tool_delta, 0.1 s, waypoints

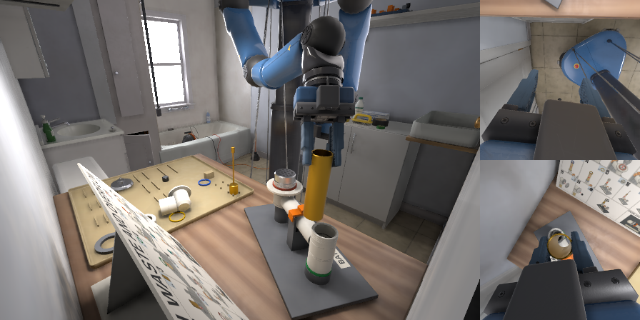R 140 153 362, -6 86 -50, -99 -1 11, 37. L 262 298 710, -6 99 -10, -54 5 84, 70. Base. Camera 1268, 0 39 92, 100 1 0

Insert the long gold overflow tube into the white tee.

R508480517501500500463 L500500500 B500500500
